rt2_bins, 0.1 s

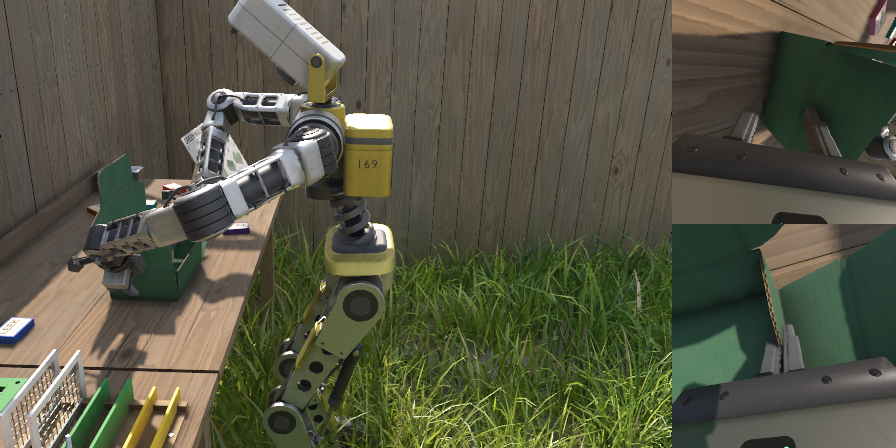R 459 -85 807, 56 0 -83, -1 -100 0, 2. L 451 191 857, -1 -71 -71, -1 -71 71, 51. Base. Camera -32 1484 1483, 2 -94 -35, -100 -3 2

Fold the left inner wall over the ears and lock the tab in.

0 128 128 128 128 128 128 255 128 120 129 134 128 128 141 128 128 128
